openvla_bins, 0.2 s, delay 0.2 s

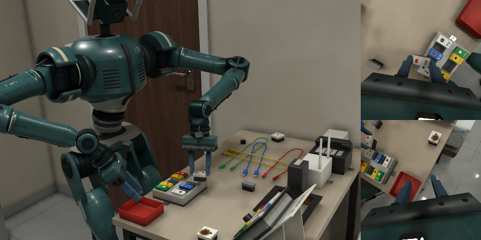R -127 210 1175, 62 73 29, 7 32 -94, 50. L 66 172 1365, 1 99 13, -95 -3 30, 44. Base. Camera 691, -6 -95 -32

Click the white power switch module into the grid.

128 128 128 128 128 128 116 119 130 133 129 148 135 78 128 128 128
